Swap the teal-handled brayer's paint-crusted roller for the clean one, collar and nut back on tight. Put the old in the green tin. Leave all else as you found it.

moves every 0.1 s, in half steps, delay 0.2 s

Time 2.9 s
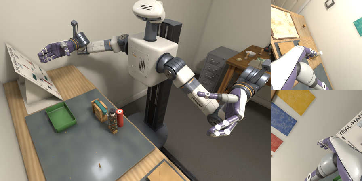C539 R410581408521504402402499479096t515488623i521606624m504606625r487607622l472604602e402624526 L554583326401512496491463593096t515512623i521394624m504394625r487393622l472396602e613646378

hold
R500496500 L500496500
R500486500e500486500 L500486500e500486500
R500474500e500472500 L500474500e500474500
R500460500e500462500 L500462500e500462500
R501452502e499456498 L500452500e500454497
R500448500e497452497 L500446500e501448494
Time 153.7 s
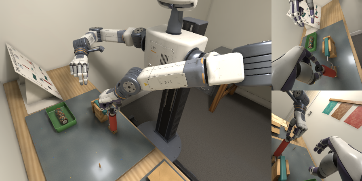C539 R443607393510582444514443419046t515516625i524577626m507577626r490540566l478539559e434594521 L477621363500600500590500457008t513469624i516437625m507455569r490458562l479460556e569541323

Lt499482497
Li501516495
Lt502483497i499516495
Lt506487498i499513496
Lt503492499i500508498
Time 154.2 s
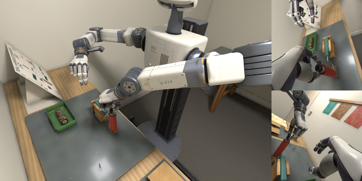C539 R443607393510582444514443419046t515516625i524577626m507577626r490540566l478539559e434594521 L478621363500600500590500457004t506466625i524439625m507455569r490458562l479460556e569541323

Lt498499500i503501499
Lt495501500i504499500
Lt498503500i501496500
Lt505507500i495493500
Lt512508500i489493500
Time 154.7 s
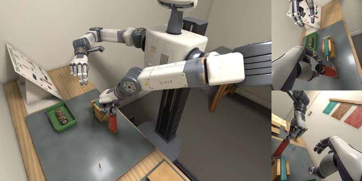C539 R443607393510582444514443419046t515516625i524577626m507577626r490540566l478539559e434594521 L478621363500600500590500457002t502465625i529441625m507455569r490458562l479460556e569541323

Lt513506500i487495500
Lt499499500i501501500
Lt502501500i497500500m499501504r500500502l500501501
Lt503501500i497499500m499501505r500502504l500502503
Li494498500
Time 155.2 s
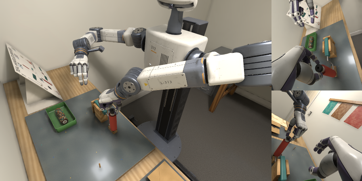C539 R443607393510582444514443419046t515516625i524577626m507577626r490540566l478539559e434594521 L478621363500600500590500457014t512473625i518433625m507455569r490458562l479460556e569541323

L500504500i497499500r500500502l500500502
L498508501r500500501
L498508501
hold
hold
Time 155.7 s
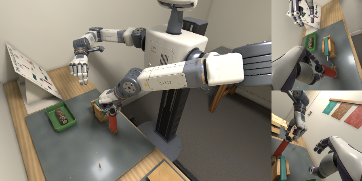C539 R443607393510582444514443419046t515516625i524577626m507577626r490540566l478539559e434594521 L477622363500600500590500457015t515474625i516432626m506456574r490459566l479461559e568541323

Lt500496500i499503500
Lt500493500i500505500
Li500505500
Lt500499499i500506500
Lt500495498i500504499
Lt501490497i501508497m500500498r500500498l500500499
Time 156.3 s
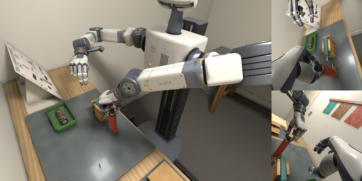C539 R443607393510582444514443419046t515516625i524577626m507577626r490540566l478539559e434594521 L477622363500600500590500457009t515470625i515435626m506456574r490460566l479461559e568541323

Lt502486496i502510496m500500497r500500497l501500497
hold
Lm500500497r500500497
Lt501488497m500500497r500500497l501500498
Lm500500497l500500498
Lm500500497r500500497l500500498
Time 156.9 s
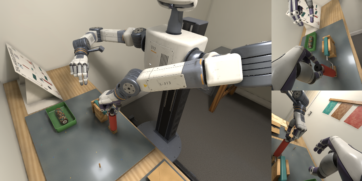C539 R443607393510582444514443419046t515516625i524577626m507577626r490540566l478539559e434594521 L477622363500600500590500457008t515469624i516436625m506456570r490460563l479461556e568541323

Lm500500497r500500497l500500498
hold
Lm500500497r500499497l500499498
hold
hold
Lt502488497m500499498r499499499l500499499
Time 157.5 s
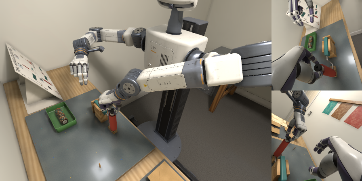C539 R443607393510582444514443419046t515516625i524577626m507577626r490540566l478539559e434594521 L477622363500600500590500457008t515469624i516436625m506456566r490460559l479460553e568541323

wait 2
Lt501490497m500500501r500500501l500500501
Lt500502500i500498500m500501503r500501502l500501502
Lt500505500i500495500r500501503
Lm500500503l501501502
Lt501503500i499497500m500500503r500500502l501500502
Lr500500502
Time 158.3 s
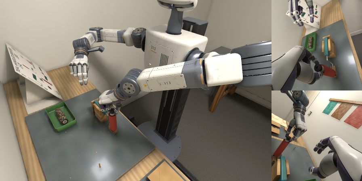C539 R443607393510582444514443419046t515516625i524577626m507577626r490540566l478539559e434594521 L477622363500600500590500457011t515471625i516434625m506456565r490460559l478460553e568541323

Lm500500502l500500502
Lt501495499i500505499r500500502
Lt501489498i501511498m500500501
Lt501483497i502517497m500500501
Lt497485497i502515497
Lm500500501
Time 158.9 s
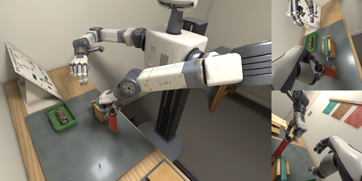C539 R443607393510582444514443419046t515516625i524577626m507577626r490540566l478539559e434594521 L477622363500600500590500457010t516471624i515435624m506456568r490460562l478460556e568541323

Lt497485496i503514496m500500501l501500501
Lt498485496i504514495r500500501
Lt498484496i505515495
Lt499483496i505515495
Lt499482496i503515495m500500501
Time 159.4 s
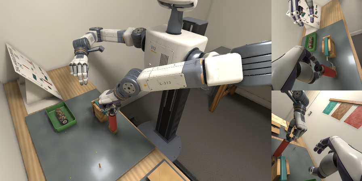C539 R443607393510582444514443419046t515516625i524577626m507577626r490540566l478539559e434594521 L477622363500600500590500457007t512469625i517437625m506456569r490460563l479460557e568541323

Lt501482497i501516496
Lt503482497
Lt497497500i503503500
Lt496500500i504500499
Lt496502500i505499499
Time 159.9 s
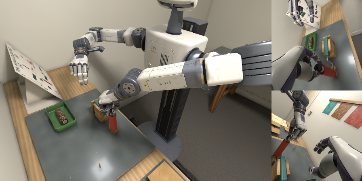C539 R443607393510582444514443419046t515516625i524577626m507577626r490540566l478539559e434594521 L477622363500600500590500457001t503464624i526441626m506456570r490460563l479460557e568541323

Lt499504500i501496500
Lt505507500i495493500
Lt512508500i488492500
Lt515507500i486494500
Lt512501500i490499500
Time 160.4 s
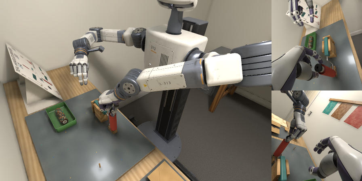C539 R443607393510582444514443419046t515516625i524577626m507577626r490540566l478539559e434594521 L477622363500600500590500457006t501467625i529437625m506456570r490460563l479460557e568541323

Lt506493499i496507499
Lt503486497i501515497
Lt501484496i502516496
Lt498485496i502514496
hold
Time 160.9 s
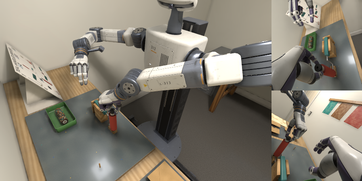C539 R443607393510582444514443419046t515516625i524577626m507577626r490540566l478539559e434594521 L477622363500600500590500457009t516470625i515436625m506456570r490460563l479460557e568541323

Lt497485496i503514496
Lt498484496i505515496
Lt498483496
Lt499482496i504516495
Lt500482497i502516495
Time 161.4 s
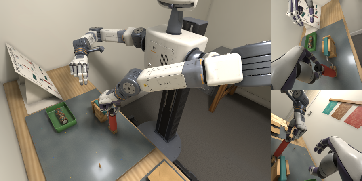C539 R443607393510582444514443419046t515516625i524577626m507577626r490540566l478539559e434594521 L477622363500600500590500457007t512468625i518437625m506456570r490460563l479460557e568541323

Lt502482497
Li498515495
Lt496499500i503501500
Lt495502500i505499500
Lt496503500i503498500
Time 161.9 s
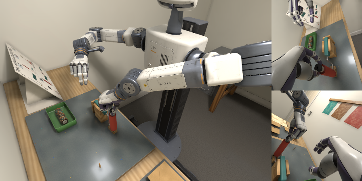C539 R443607393510582444514443419046t515516625i524577626m507577626r490540566l478539559e434594521 L477622363500600500590500457000t504464625i527441625m506456570r490460563l479460557e568541323

Lt502506500i498494500
Lt510508500i491492500
Lt515507500i486493500
Lt514504500i488497500
Lt508497499i493504499
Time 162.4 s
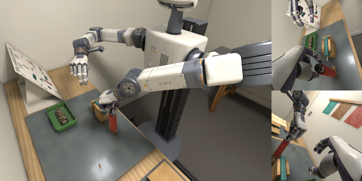C539 R443607393510582444514443419046t515516625i524577626m507577626r490540566l478539559e434594521 L477622363500600500590500457008t503469625i527436625m506456570r490460563l479460557e568541323

Lt503488498i499512498
Lt501484496i502516496
Lt498485496i502515496
hold
Lt497485496i503514496
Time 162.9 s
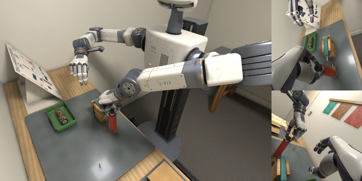C539 R443607393510582444514443419046t515516625i524577626m507577626r490540566l478539559e434594521 L477622363500600500590500457008t515469625i515436625m506456570r490460563l479460557e568541323

Lt498484496i504514496
Lt498483496i505515496
Lt498483496i504515495
Lt500482496i503516495
Lt501482497i501516495
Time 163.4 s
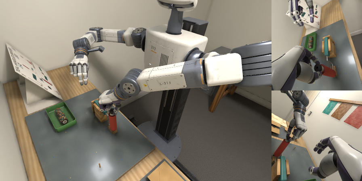C539 R443607393510582444514443419046t515516625i524577626m507577626r490540566l478539559e434594521 L477622363500600500590500457007t510468625i519437625m506456570r490460563l479460557e568541323

Lt503482497i499516495
Lt497497500i503502500
Lt496500500i505499500
Lt496502500
Lt500504500i500496500
